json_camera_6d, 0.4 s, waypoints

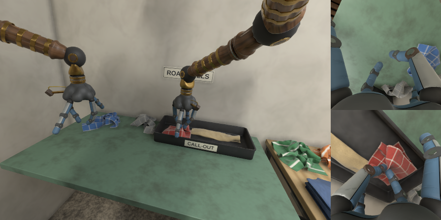R 96 85 913, -6 93 36, -94 -17 30, 0, tips 0 -9 180, 116 0 177, 0 11 180, -116 0 177. L -383 48 768, -6 93 37, -96 -15 22, 31, tips 0 25 179, 146 0 158, 0 -25 179, -146 0 157. Base. Camera 485, 6 -93 -36
{"right": {"position": [0.096, 0.085, 0.913], "rotation": [-0.342, 0.322, -0.883, -0.938, -0.175, 0.299], "gripper": 0.000, "thumb": [0.000, -0.009, 0.180], "index": [0.116, 0.000, 0.177], "middle": [0.000, 0.011, 0.180], "ring": [-0.116, 0.000, 0.177]}, "left": {"position": [-0.383, 0.048, 0.768], "rotation": [-0.259, 0.339, -0.904, -0.964, -0.147, 0.221], "gripper": 0.031, "thumb": [0.000, 0.025, 0.179], "index": [0.146, 0.000, 0.158], "middle": [0.000, -0.025, 0.179], "ring": [-0.146, 0.000, 0.157]}, "base": [0.000, 0.000, 0.000]}

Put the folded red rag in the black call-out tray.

{"right": {"position": [0.099, 0.085, 0.912], "rotation": [-0.413, 0.311, -0.856, -0.909, -0.200, 0.366], "gripper": 0.000, "thumb": [0.000, 0.006, 0.172], "index": [0.116, 0.000, 0.177], "middle": [0.000, -0.010, 0.167], "ring": [-0.116, 0.000, 0.177]}, "left": {"position": [-0.383, 0.048, 0.768], "rotation": [-0.259, 0.339, -0.904, -0.964, -0.147, 0.221], "gripper": 0.031, "thumb": [0.000, 0.026, 0.179], "index": [0.146, 0.000, 0.158], "middle": [0.000, -0.026, 0.179], "ring": [-0.146, 0.000, 0.158]}, "base": [0.000, 0.000, 0.000]}
